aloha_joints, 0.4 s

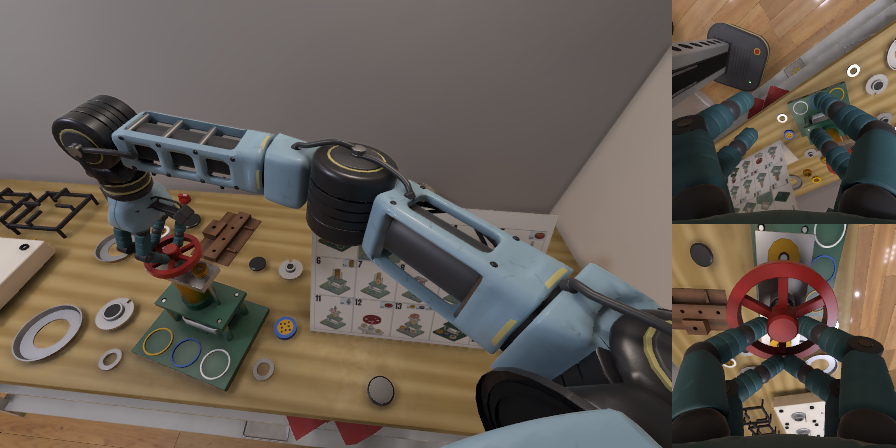R joints 89 -7 -78 47 -99 91 99, 559 73 268, 7 9 -99, -71 71 1, 19, tips 18 -19 130, 19 17 130, -19 6 126, -19 -6 126. L joints 116 70 -75 130 -56 113 87, 303 242 423, 0 0 -100, 94 33 0, 49, tips 19 33 131, 19 -33 131, -19 -33 131, -19 33 131. Torso joints 789. Base. Head -29 46. Camera 125 -36 665, 61 -33 -72, -48 -88 0
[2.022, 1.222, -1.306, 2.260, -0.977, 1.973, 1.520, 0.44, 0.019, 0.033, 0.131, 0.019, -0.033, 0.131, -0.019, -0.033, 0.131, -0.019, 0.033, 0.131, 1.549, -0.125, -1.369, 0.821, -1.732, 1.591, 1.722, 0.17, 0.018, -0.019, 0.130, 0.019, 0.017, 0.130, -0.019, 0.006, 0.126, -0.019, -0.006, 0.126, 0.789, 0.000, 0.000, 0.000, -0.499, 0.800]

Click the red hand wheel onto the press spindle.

[2.019, 1.216, -1.309, 2.251, -0.983, 1.974, 1.516, 0.45, 0.019, 0.033, 0.131, 0.019, -0.033, 0.131, -0.019, -0.033, 0.131, -0.019, 0.033, 0.131, 1.529, -0.133, -1.381, 0.802, -1.738, 1.571, 1.710, 0.04, 0.018, 0.000, 0.123, 0.019, -0.011, 0.116, -0.019, -0.007, 0.119, -0.019, 0.007, 0.119, 0.788, 0.000, 0.000, 0.000, -0.497, 0.800]
